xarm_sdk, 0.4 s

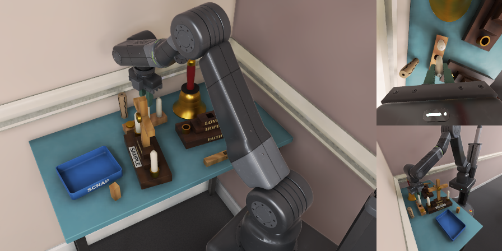R 649 -94 123, 1 0 -100, -100 -7 -1, 19. Camera -128 536 971, 49 -53 -70, -72 -70 3
arm.set_servo_cartesian([649.2, -93.6, 123.3, -179.5, -0.2, -86.1])
arm.set_gripper_position(145)

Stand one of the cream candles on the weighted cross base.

arm.set_servo_cartesian([569.2, -125.6, 155.4, -179.9, -0.1, -78.4])
arm.set_gripper_position(73)
